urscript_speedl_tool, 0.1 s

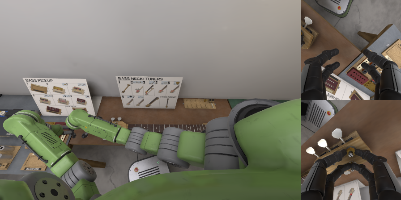R -307 723 244, 13 98 17, -83 1 56, 15, tips 18 -15 147, 18 16 147, -18 7 144, -18 -6 143. L -490 654 156, 0 100 0, -78 0 -63, 55, tips 19 36 147, 18 -36 147, -18 -36 147, -18 35 147. Base. Head -16 57. Camera 788, 0 84 54, 100 0 0

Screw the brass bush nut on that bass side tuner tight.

speedl(in_tool([-0.009, 0.025, -0.039, -0.40, -0.02, -1.55]), a=5) # right
rq_move(222) # right
set_thumb([0.000, 0.000, 0.000]) # right
set_index([0.000, 0.000, 0.000]) # right
set_middle([0.000, 0.000, 0.000]) # right
set_ring([0.000, 0.000, 0.000]) # right
speedl(in_tool([0.000, 0.000, 0.000, 0.00, 0.00, 0.00]), a=5) # left
rq_move(143) # left
set_thumb([0.000, 0.000, 0.000]) # left
set_index([0.000, 0.000, 0.000]) # left
set_middle([0.000, 0.000, 0.000]) # left
set_ring([0.000, 0.000, 0.000]) # left
set_base([0.000, 0.000, 0.00])
set_head([0.00, 0.00])
